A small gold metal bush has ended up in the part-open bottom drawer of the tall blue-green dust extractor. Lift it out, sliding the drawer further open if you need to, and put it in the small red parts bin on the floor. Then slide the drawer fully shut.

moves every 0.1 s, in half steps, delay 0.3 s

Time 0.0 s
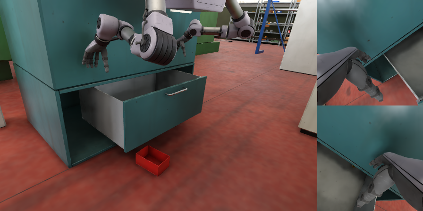C525 R539558612500600500428500569096t515488623i526605624m505606625r484606622l460602603e631507559 L431558479500600500572500431096t515512623i526395624m505394625r484394622l460398603e499520400

hold
B498496502
B492487507
B484474514
B478462520
B474454524
B472450526
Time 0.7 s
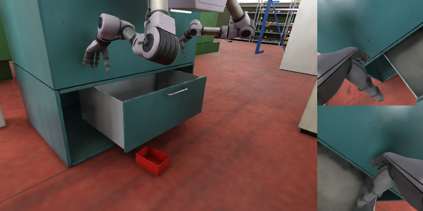C525 R540558612500600500427500568096t515488623i526605624m505606625r484606622l460602603e633507560 L434557479500600500573500432096t515512623i526395624m505394625r484394622l460398603e503520400

B472451526
B475455524
B479463520
B485475514
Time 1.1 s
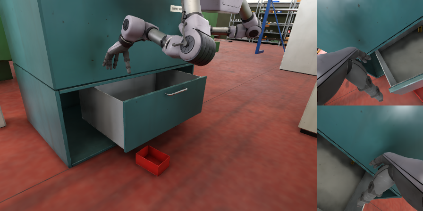C525 R555558620500600500422500562096t515488623i526605624m505606625r484606622l460602603e648507573 L459558479500600500578500438096t515512623i526395624m505394625r484394622l460398603e529520404

B493488507
hold
hold
hold
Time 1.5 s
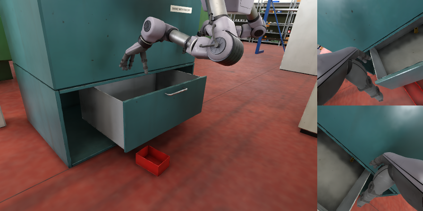C525 R564557626500600500419500558096t515488623i526605624m505606625r484606622l460602603e661507586 L477558480500600500581500442096t515512623i526395624m505394625r484394622l460398603e553520410

hold
hold
hold
hold
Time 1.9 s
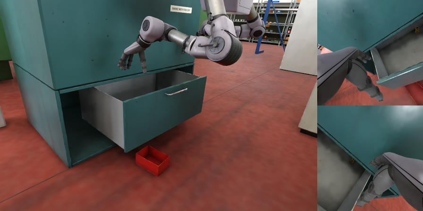C525 R562558625500600500419500558096t515488623i526605624m505606625r484606622l460602603e661507586 L474557479500600500581500442096t515512623i526395624m505394625r484394622l460398603e553520410

hold
hold
L504522508500504500500t500499500i500501500m500501500r500501500
L503546516498506498500t500496501i500504501m500504500r500504500l501503502
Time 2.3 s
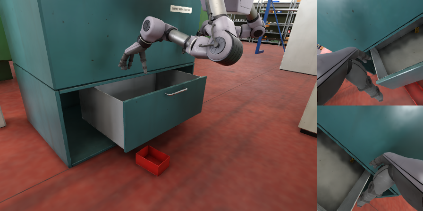C525 R562558625500600500419500558096t515488623i526605624m505606625r484606622l460602603e661507586 L475558479500600500581500442096t515512623i526395624m505394625r484394622l460398603e553520410

L507564526498508498500i500504501m500505500r500505500
L509576530498510498500t500491502i500505501m500502500r501506500l501505503
L509582530498512498500t500476503i499512503m500504501
L507586528498512498500t500497500i500503500m500503500r500502500l500501500
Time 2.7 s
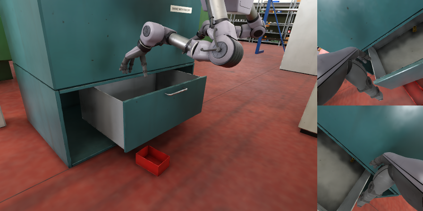C525 R563558625500600500419500558096t515488623i526605624m505606625r484606622l460602603e661507586 L475564481501600499580499439096t515510624i526397625m505396625r484396622l461400604e557524416

L505590522500510498500t500502499i500502499m500505500r500504500l500501500
L503588516500506498500t500506498i500498498m500504499r500505500l501502501
L502582508t500500499i500502499m500505500r500505500l500502501
L502574502t500497500i500504500m500505500r500505500l500502501
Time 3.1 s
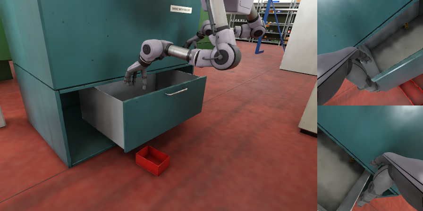C525 R563558625500600500419500558096t515488623i526605624m505606625r484606622l460602603e661507586 L477583488502600498574497433079t515497626i525405627m505401626r485401622l462405607e563530431

L502558500t500496500i500505500m500505500r500504500l501503501
L500546500t500491501i500505501m500502500
L500526500t501477499i499511501m500505500l500501500
Lt500501500i500501500m500501500
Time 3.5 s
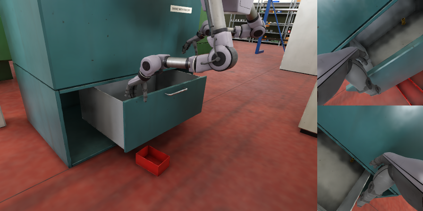C525 R563558625500600500419500558096t515488623i526605624m505606625r484606622l460602603e661507586 L478600490503600498573496431077t515499625i525407625m505407625r485408622l463408608e563532437

Lm500501500
hold
L502500498t500502499i500500499m500502500r500502500l500502501
L510500490t500496500i500502500m500501500r500503500
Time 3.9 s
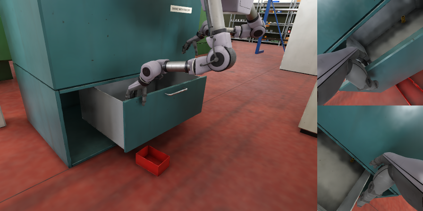C525 R563558625500600500419500558096t515488623i526605624m505606625r484606622l460602603e661507586 L478605490503600498573496431061t515488625i524414626m505410625r485409622l463410609e562533439

L521498479t501481499i499509500m500505500
L527500473t500499500i500501500m500501500
L531500469t500504500
L537502465i500499500l500499500
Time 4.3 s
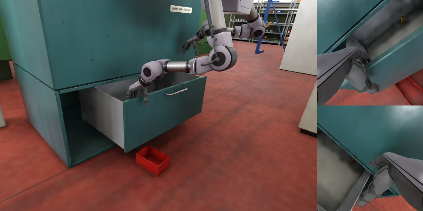C525 R563558625500600500419500558096t515488623i526605624m505606625r484606622l460602603e661507586 L479605488503600498573496431066t515493625i524413625m505411625r485411622l463412609e563532438

L552504452i500503501m500504500r500503500
L566506438i499506501r500505500
L576506430m500508500r501507500l501505502
L576506430i499509500m500509499r501508500
